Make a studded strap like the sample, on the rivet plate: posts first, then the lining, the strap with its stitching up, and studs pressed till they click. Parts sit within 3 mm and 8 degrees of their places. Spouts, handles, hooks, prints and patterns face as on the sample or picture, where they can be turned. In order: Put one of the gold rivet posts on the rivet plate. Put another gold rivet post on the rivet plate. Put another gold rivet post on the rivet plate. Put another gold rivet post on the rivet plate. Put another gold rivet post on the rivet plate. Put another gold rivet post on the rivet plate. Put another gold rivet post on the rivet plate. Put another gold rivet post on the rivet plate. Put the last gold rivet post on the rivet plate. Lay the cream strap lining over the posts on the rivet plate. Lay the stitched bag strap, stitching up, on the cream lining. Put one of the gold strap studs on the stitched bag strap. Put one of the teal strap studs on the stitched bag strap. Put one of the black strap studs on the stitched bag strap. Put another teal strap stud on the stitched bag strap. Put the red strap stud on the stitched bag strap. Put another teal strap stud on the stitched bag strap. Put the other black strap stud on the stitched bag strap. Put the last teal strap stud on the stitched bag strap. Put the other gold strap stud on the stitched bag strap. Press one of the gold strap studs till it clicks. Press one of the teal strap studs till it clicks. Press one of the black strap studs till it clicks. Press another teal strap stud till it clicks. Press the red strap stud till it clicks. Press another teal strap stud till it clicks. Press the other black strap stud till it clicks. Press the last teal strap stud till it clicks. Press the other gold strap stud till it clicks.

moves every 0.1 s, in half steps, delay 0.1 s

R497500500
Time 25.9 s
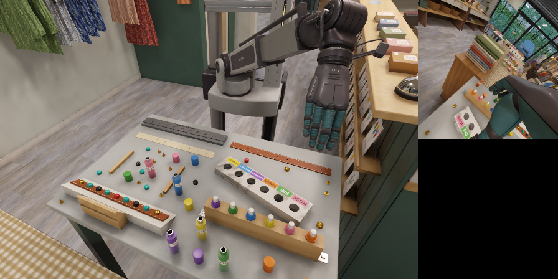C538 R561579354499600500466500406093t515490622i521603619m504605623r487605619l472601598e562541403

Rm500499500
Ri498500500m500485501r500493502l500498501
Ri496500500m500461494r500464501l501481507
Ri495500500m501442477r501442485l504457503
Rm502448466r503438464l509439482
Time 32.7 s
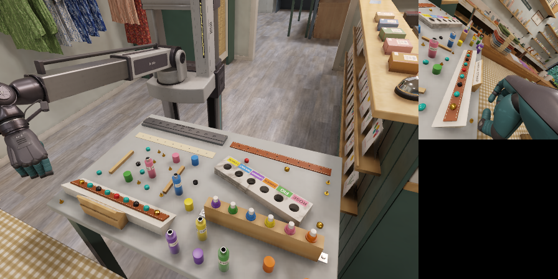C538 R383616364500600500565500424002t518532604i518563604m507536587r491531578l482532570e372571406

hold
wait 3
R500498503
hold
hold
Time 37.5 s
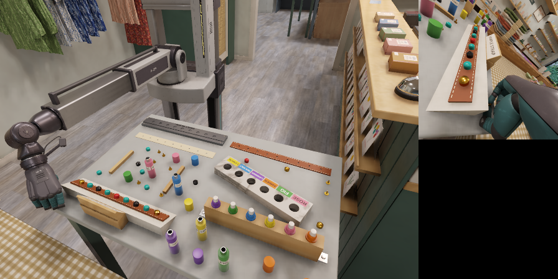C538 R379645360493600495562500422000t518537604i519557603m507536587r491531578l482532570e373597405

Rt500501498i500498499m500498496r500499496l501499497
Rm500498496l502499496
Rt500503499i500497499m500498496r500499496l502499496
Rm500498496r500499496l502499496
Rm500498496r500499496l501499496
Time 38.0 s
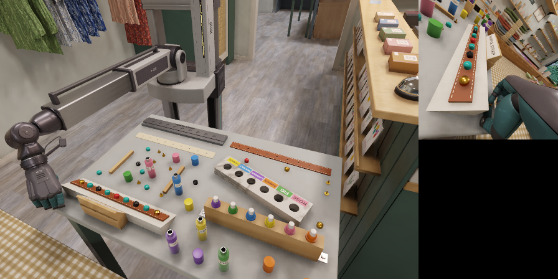C538 R379645360493600495562500422000t518537603i519557602m507535583r492530575l483531566e373597405

Rm500499496r500499496l501500497
R497494500m500499496r500499496l501500497
R497476500m500499496r500499496
R499454501t501503498i501496498m500499496r500499496l500500498
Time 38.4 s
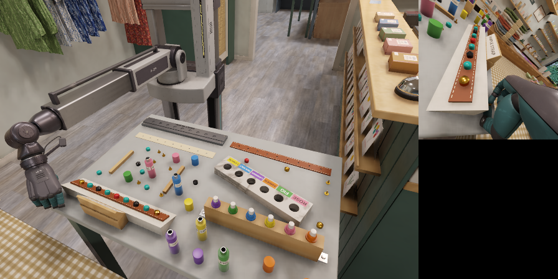C538 R379645360493600495562500422000t518537604i519557603m507533578r492529571l484530562e373597405

R502436504
R505422515500504500500
R512414535500512500500t500504498m500501498r500500497l501501499
R518418554500518503500
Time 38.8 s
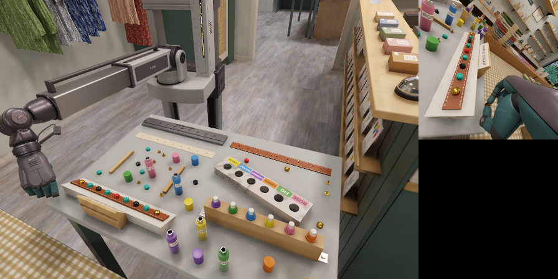C538 R380632362493600495561500421000t518537604i519557603m507532574r492528568l483530560e374585407

R522422568500524503500
R525430574500528503500
R525432577500530503500
R525432577500530503500
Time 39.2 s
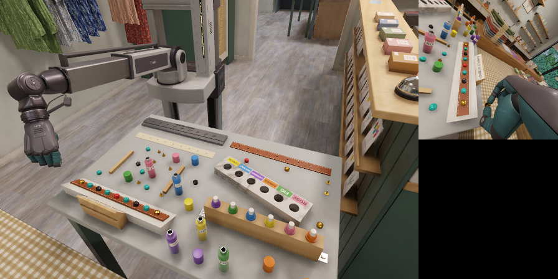C538 R385615376490599496546501411000t518537604i520557603m507533573r492528566l483531558e383570423

R526432578500530503500
R525434577502530504500
R525432577502530504500
R525430577502528504500
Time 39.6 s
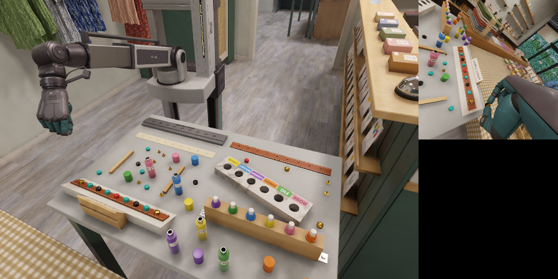C538 R390600393487599498525501403000t518537604i520557603m507533573r492528566l483531558e395558442

R525434574500528503500
R525432577500530503500
R526432575502530504500
R525432577503530503500
